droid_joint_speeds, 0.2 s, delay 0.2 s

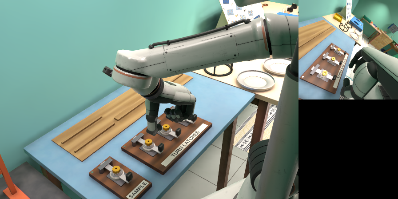R joints -53 -16 124 -68 114 89, 330 161 149, 0 1 -100, 35 -94 -1, 25, tips 23 34 155, 24 99 157, 9 61 105, -14 57 94, -30 55 85. Torso joints 359. Base. Camera -288 490 736, 75 -34 -57, -44 -90 -4

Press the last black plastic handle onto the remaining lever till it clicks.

[-0.14, -0.21, 0.19, -0.03, 0.14, 0.03, 0.82, 0.000, 0.000, 0.000, 0.000, 0.000, 0.000, 0.000, 0.000, 0.000, 0.000, 0.000, 0.000, 0.000, 0.000, 0.000, 0.001, 0.000, 0.000, 0.00]
